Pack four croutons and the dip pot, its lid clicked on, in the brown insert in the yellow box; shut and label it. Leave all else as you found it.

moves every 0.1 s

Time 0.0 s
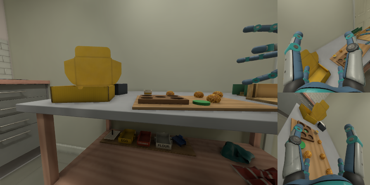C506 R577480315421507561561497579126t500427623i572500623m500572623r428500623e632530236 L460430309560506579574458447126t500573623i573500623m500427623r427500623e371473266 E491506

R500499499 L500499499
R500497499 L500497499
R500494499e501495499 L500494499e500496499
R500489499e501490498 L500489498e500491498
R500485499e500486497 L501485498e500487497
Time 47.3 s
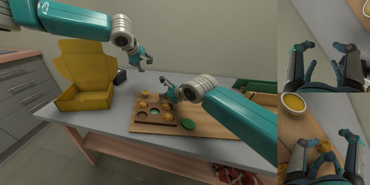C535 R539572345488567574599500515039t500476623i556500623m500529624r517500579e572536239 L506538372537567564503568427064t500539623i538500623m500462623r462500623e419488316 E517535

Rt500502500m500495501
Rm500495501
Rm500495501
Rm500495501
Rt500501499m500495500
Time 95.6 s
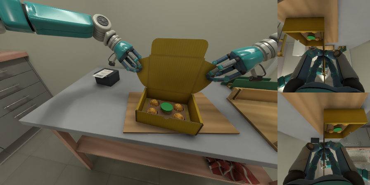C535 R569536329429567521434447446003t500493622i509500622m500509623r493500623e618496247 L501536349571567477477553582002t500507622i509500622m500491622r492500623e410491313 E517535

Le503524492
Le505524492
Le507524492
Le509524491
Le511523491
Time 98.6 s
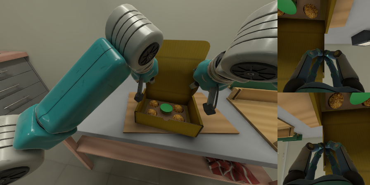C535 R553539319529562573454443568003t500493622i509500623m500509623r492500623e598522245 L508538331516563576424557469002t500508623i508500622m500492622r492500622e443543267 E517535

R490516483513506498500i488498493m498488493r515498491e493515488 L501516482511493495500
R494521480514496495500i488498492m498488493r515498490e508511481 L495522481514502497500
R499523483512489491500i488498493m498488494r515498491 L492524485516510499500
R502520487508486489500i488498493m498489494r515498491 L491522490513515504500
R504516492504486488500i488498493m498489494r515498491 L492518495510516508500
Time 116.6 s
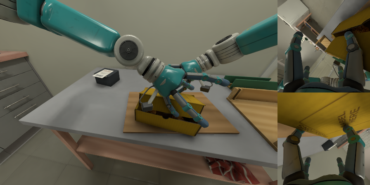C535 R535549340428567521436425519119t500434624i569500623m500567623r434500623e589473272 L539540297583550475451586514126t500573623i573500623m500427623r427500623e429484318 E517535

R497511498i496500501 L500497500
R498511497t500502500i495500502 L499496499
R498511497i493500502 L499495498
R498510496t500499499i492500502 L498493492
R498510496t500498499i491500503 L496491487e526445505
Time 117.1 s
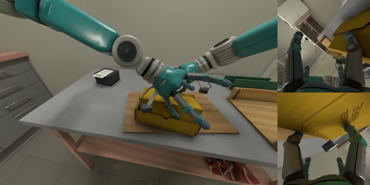C535 R535552340429567520436426520116t500438624i570500622m500567623r434500623e588475272 L538539295583550475452587514126t500571624i573500623m500427623r427500623e431478318 E517535

R498510496t500496499i491500503 L487489489501500500500t500499500e517448503
R498509497i491500503 L476488495t500502499
R498510497t500495499 L467487501
R498510498t500494499i491500503 L464486506
R499510498t500494499 L461485509
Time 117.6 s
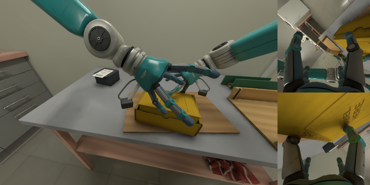C535 R535554340429567520436426519118t500436624i568500623m500567623r434500623e587478272 L525532294583550475452587514126t500572623i573500623m500427623r427500623e422465319 E517535

R499510498 L458485511
R499508498t500495498i490500502 L461487509
R499505498 L474489505
Rt500497499i490500502 L485493503
hold
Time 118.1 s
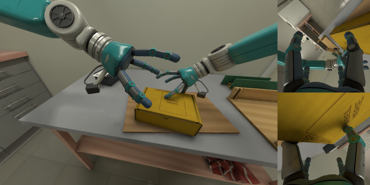C535 R535556340428567520436426519121t500433623i568500623m500567623r434500623e587479272 L508527299583550475452586515126t500572623i573500623m500427623r427500623e395478310 E517535

L499498500
Rt500498499
Rt500497499m500501500r498500500 Li499500500m500501500r501500500
R500501500t500491499i496500504m500506500r493500500 L497500502502502501500t500491500i491500500m500509500r510500500
R501495502t500490499i497500504r494500500 L493501506506506503500t500488500i488500500m500512500r512500500
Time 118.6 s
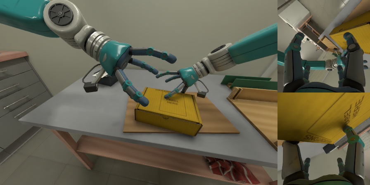C535 R535556341429567520436426519126t500427623i568500624m500571623r429500623e586479272 L507527300582552475451585518121t500567624i567500624m500433624r433500624e394478310 E517535

R502484506t500492498i498500503 L486504514514511507500t500489500i489500500m500511500r511500500
R504471511501500499500t500499500i502500500 L477507521522517511500t500492499i490500499m500510499r511500499e500484501
R510467509504495496500t500503501i505500498 L471508525527522513500t500494500i490500500m500510500r511500500e501478502
R517470503509488492500t500504501i506500497 L469509527529523515500t500495500i489500500m500511500r512500500e502479502
R524476496515480486500t500503501 L468510528530523516500t500495500i488500500m500511500r512500500
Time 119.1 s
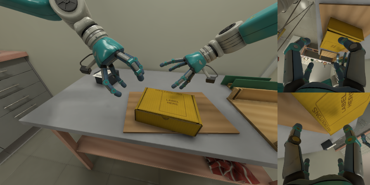C535 R541543344433572518428431503126t500426623i571500624m500573623r427500623e587471272 L492533313558579480452553570092t500555623i551500624m500449624r450500623e393471310 E517535

R530480489520473480500 L468510528530524515500t500494500i489500500m500511500r512500500
R534485484523469477500 L467511527530524515500t500492500i489500500m500511500r512500500
R535485483524468477500 L468510527530524515500t500491500i488500500m500512500r512500500
R534486483523469478500 L468511527530524516500t500491500i488500500m500512500r512500500
R532487484521470478500 L467511527530524516500t500491500i487500500m500513500r512500500
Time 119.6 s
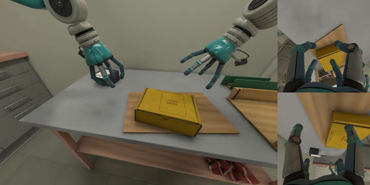C535 R560535335457588521425478438126t500427623i573500623m500573623r427500623e596451267 L474540330529595512486492599063t500542623i534500624m500466624r468500623e392464309 E517535

R526489487517476482500 L467511527530524515500t500488500i487500500m500513500r512500500
R517492491511484489500 L467511527530524515500t500488500i488500500m500512500r511500500e490498494
R509496495506492494500 L467512527531524515500t500488500i494500500m500506500r506500500
R503498498502497498500 L467512528531524515500t500488500i495500500m500505500r504500500
L466513528530524515500t500497499i493500498m500507498r507500498
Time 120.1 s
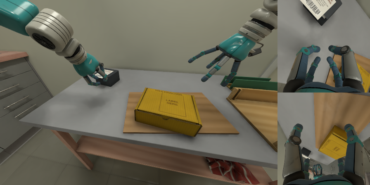C535 R566533332466591526439500421126t500427623i573500623m500573623r427500623e600442262 L456547347519582554537443573032t500524623i521500624m500479624r479500623e386465305 E517535

L466512528531524515500t500490496i482500492m500518492r517500492
L466512528531524515500t500497499i496500498m500504498r503500498
L467512528531524514500t500491497i492500496m500508496r508500496
L472512527527521513500t500501502i509500504m500491504r491500504
L479511525522517511500t500500501i502500501m500498501r498500501
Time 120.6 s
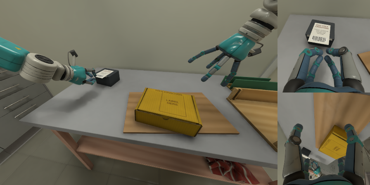C535 R566533332466591526438500421126t500427623i573500623m500573623r427500623e600443262 L439554363530550581574434514019t500518622i514500621m500486621r486500621e376475297 E517535

L489509520514512507500t500502502i508500503m500492503r492500503
L496507512507506503500t500501501r495500502
L500503506
hold
L500498500
hold
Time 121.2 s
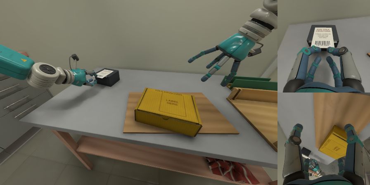C535 R566533332466591526438500421126t500427623i573500623m500573623r427500623e600443262 L437557368535544583577436501026t500520623i519500623m500481623r481500623e376481297 E517535

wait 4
R499498498
hold
R500498499
hold
L500499500
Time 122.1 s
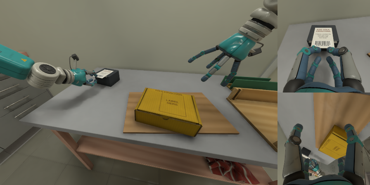C535 R566533332466591526438500421126t500427623i573500623m500573623r427500623e600442262 L437557368535544583577436501026t500520623i519500623m500481623r481500623e377481297 E517535

L500500503
L501501507500501500500
L502501511
L503500513500501500500
L504499513
